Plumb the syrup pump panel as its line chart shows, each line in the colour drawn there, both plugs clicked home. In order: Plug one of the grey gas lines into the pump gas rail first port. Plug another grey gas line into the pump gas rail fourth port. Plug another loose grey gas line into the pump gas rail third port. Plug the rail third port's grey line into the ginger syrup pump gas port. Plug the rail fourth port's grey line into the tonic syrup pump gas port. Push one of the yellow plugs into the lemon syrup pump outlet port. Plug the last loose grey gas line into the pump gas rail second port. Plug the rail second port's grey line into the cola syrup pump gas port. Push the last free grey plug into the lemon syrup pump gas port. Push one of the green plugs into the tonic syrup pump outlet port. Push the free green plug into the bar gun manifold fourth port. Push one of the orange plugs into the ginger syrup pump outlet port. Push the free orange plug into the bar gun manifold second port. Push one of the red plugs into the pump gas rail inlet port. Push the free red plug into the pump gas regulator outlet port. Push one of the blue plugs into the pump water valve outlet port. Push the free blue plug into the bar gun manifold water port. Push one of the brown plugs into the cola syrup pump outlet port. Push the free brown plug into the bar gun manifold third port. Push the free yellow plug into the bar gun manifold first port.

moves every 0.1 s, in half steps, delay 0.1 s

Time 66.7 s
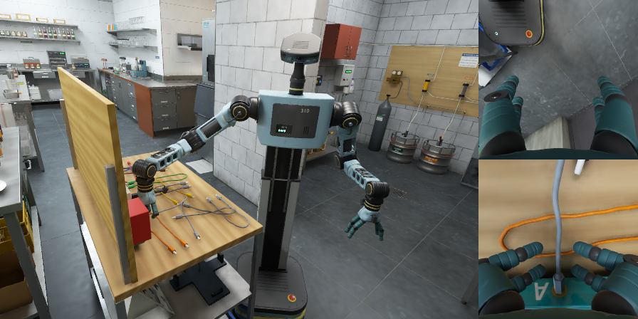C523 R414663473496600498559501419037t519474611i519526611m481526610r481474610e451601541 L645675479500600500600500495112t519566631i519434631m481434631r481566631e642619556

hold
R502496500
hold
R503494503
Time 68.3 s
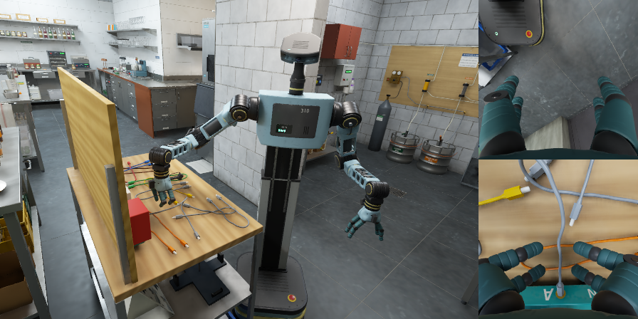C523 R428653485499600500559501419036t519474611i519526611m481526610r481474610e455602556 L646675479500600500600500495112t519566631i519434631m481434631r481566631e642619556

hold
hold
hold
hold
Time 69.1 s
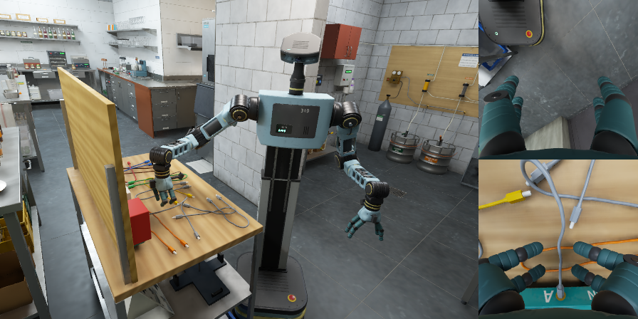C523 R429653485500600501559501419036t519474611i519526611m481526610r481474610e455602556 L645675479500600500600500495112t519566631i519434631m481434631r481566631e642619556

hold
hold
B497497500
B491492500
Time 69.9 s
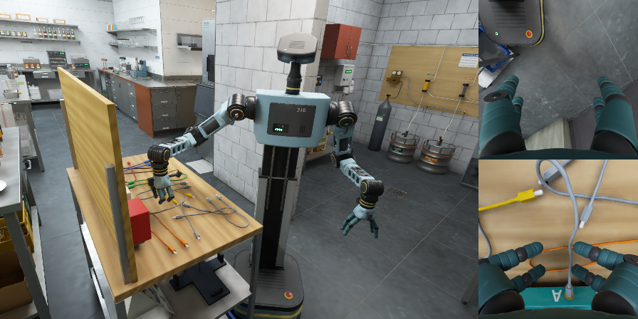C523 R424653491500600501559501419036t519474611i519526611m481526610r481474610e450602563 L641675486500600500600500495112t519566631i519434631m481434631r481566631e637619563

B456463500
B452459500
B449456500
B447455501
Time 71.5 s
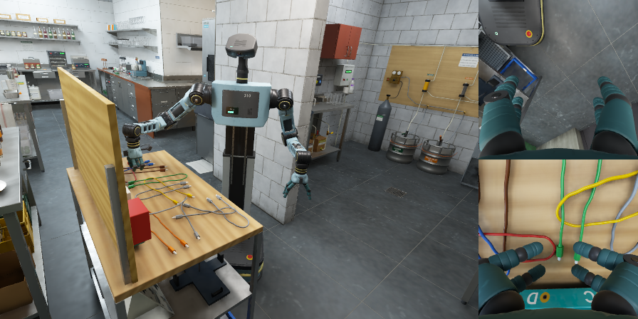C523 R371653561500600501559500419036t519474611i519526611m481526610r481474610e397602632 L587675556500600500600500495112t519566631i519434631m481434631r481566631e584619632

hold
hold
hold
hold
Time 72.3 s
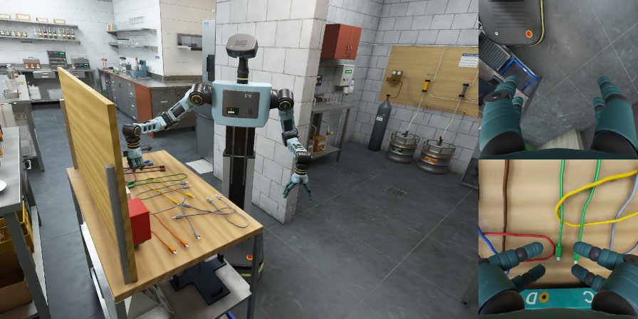C523 R371653560500600501559501419036t519474611i519526611m481526610r481474610e397602632 L588675555500600500600500495112t519566631i519434631m481434631r481566631e584619632

R583500446500528500500
R610500428500538500500
R627500417498544500500
R634500413498546500500
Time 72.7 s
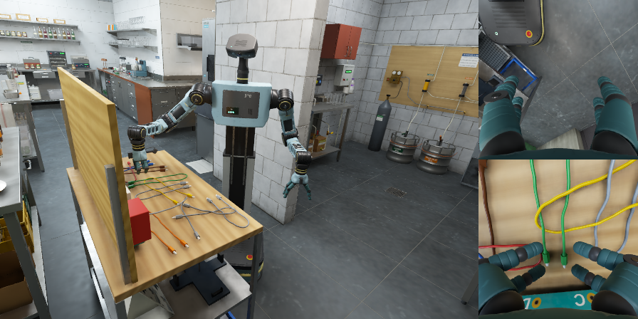C523 R382653553500600501548501412036t519474611i519526611m481526610r481474610e399605627 L588675555500600500600500495112t519566631i519434631m481434631r481566631e584619632

R637498412498546500500e532538417
R637500412498548500500e536534412
R636500413498548500500
R634500413498548500500
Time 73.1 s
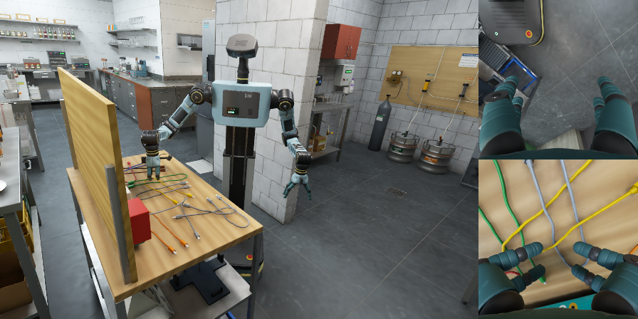C523 R404654539500600501522501403036t519474611i519526611m481526610r481474610e404612613 L588675555500600500600500495112t519566631i519434631m481434631r481566631e584619632

R636500413498546500500
R637498412498546500500
R637498412496546499500
R634498413496546499500
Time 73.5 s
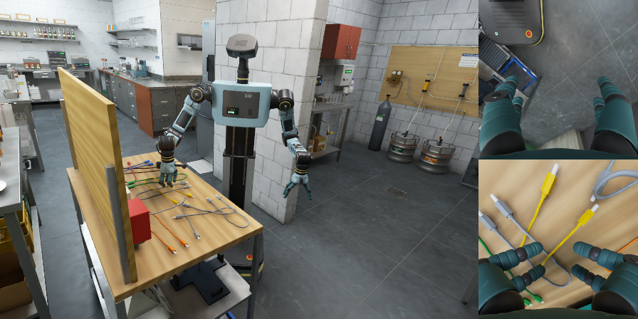C523 R426654524500600501495501400036t519474611i519526611m481526610r481474610e415617597 L588675555500600500600500495112t519566631i519434631m481434631r481566631e584619632

R619500424496542499500
R601500438498534500500
R577500455498526500500
R556498466498518500500
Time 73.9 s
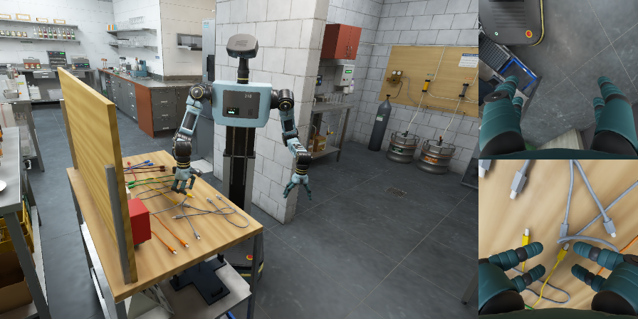C523 R447654511500600501471501404036t519474611i519526611m481526610r481474610e430617583 L588675555500600500600500495112t519566631i519434631m481434631r481566631e584619632

R531498481498512500500
hold
R504500499
hold
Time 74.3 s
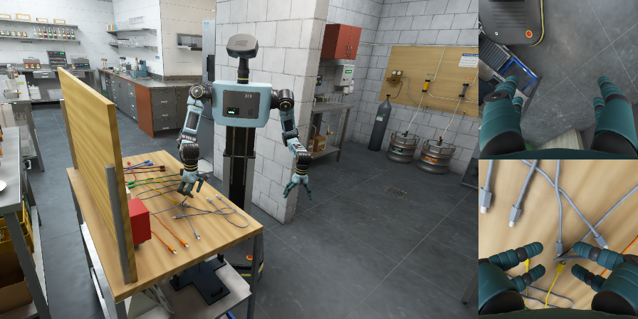C523 R454654506500600501463500407036t519474611i519526611m481526610r481474610e436616578 L588675555500600500600500495112t519566631i519434631m481434631r481566631e584619632

hold
hold
hold
R497500503
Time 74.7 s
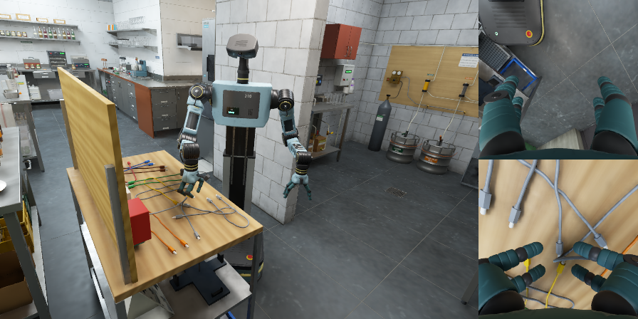C523 R454654506500600500463500407036t519474611i519526611m481526610r481474610e436616578 L588675555500600500600500495112t519566631i519434631m481434631r481566631e584619632

hold
hold
hold
hold
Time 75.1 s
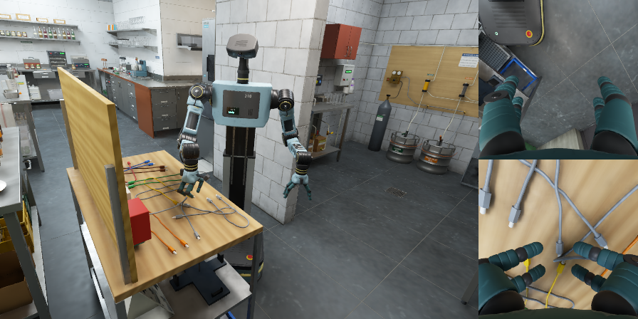C523 R454654506500600500463500407036t519474611i519526611m481526610r481474610e436616579 L588675555500600500600500495112t519566631i519434631m481434631r481566631e584619632

R500512500500502500500t500502499i500497499m500497499r500503499
R503526497500504500500t500508496i500488494m500488494r500512494
R505540495500508500500t500503499i500496498m500496498r500505498
R508544494498508500500t500509494i500487492m500487492r500513492
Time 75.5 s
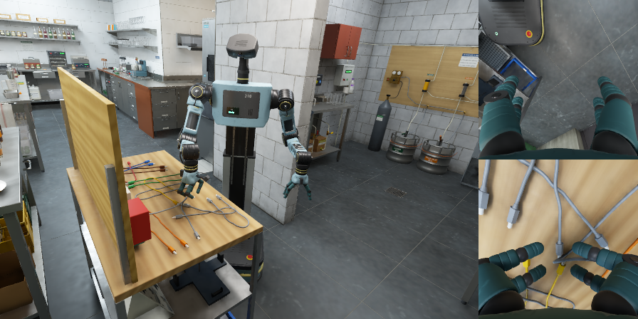C523 R454656506500600500462500408030t519476609i519523609m481523609r481477609e436616579 L588675555500600500600500495112t519566631i519434631m481434631r481566631e584619632

R508540494498508500500t500498501i500504502m500504502r500496502
R505532495498506500500
R502520499
hold
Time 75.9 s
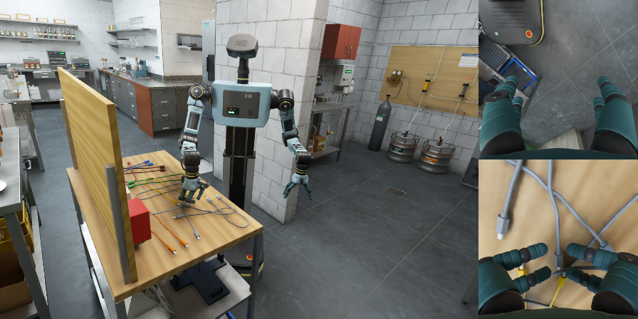C523 R455663505500600500458500409025t519479608i519520608m481519607r481481608e438617579 L588675555500600500600500495112t519566631i519434631m481434631r481566631e584619632

hold
hold
hold
hold
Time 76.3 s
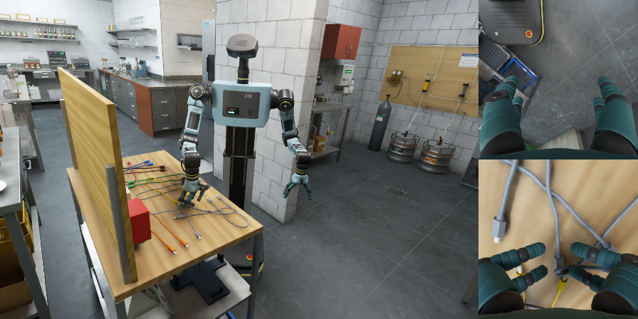C523 R455664504500600500457500410030t519477609i519523609m481523609r481477609e438617579 L588675555500600500600500495112t519566631i519434631m481434631r481566631e584619632

R500500500t500501500i500499500m500499500r500501500
R502510499499502498500t500502499i500497498m500497498r500503498
R507520496499504498500t500507496i500489494m500489494r500511494
R507524498499504498500t500502499i500496498m500496498r500504498
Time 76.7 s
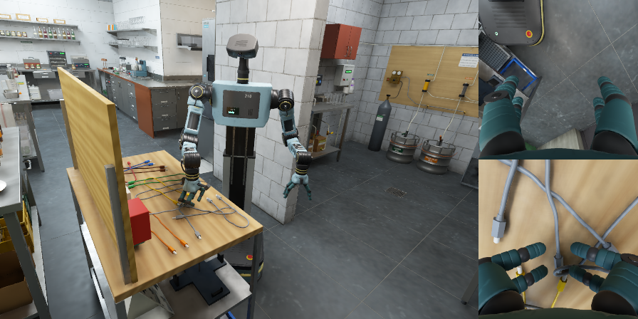C523 R456665504500600500457500410028t519478609i519522609m481522609r481478609e438617579 L588675555500600500600500495112t519566631i519434631m481434631r481566631e584619632

R504524499t500507497i500490495m500490495r500510495
R502524500t500501501i500499502m500500502r500500502
R500526502t500505498i500494498m500494498r500506498
R500520502t500498502i500505504m500505504r500495504
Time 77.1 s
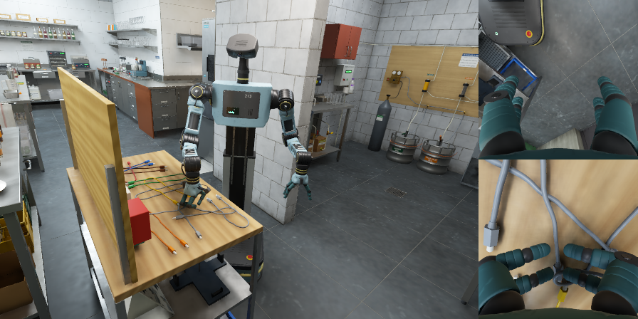C523 R457669504501600499455500411013t519484607i519513605m481513605r481487605e439617579 L588675555500600500600500495112t519566631i519434631m481434631r481566631e584619632

R500514502m500506504
R500508502m500508505
Rm500507505
Rm500506505
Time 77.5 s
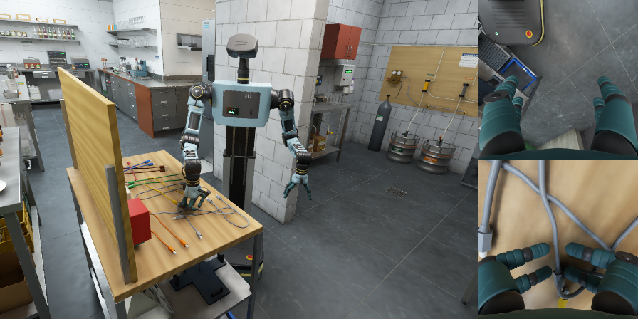C523 R457672504501600499455500411019t519482608i519517608m481516607r481483608e440617579 L588675555500600500600500495112t519566631i519434631m481434631r481566631e584619632

Rm500506504
hold
Rm500501501
Rm500499500
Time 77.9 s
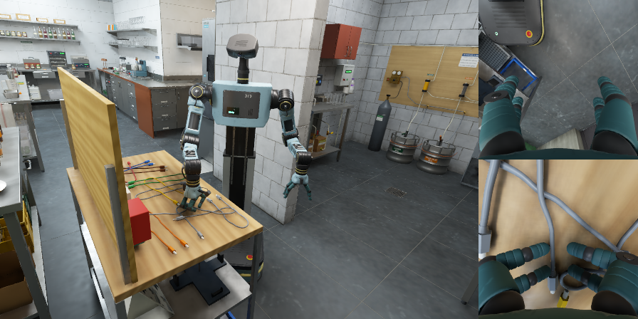C523 R457672504501600499455500411020t519482609i519518609m481521610r481482609e440617579 L588675555500600500600500495112t519566631i519434631m481434631r481566631e584619632

hold
R500496500m500498499
R500490500
R497488505m500498499
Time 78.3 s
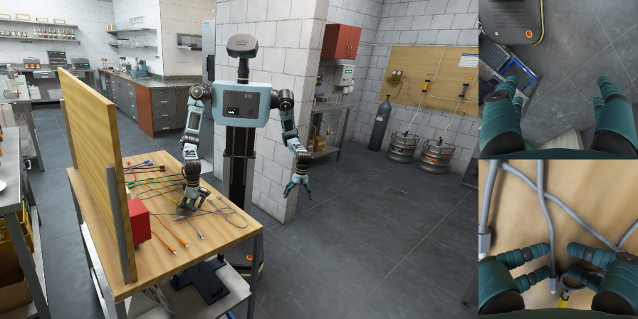C523 R457672503501600499455500411020t519482609i519518609m481520610r481482609e440617579 L588675555500600500600500495112t519566631i519434631m481434631r481566631e584619632

R493490513
R492498515
R495508511
R497512505
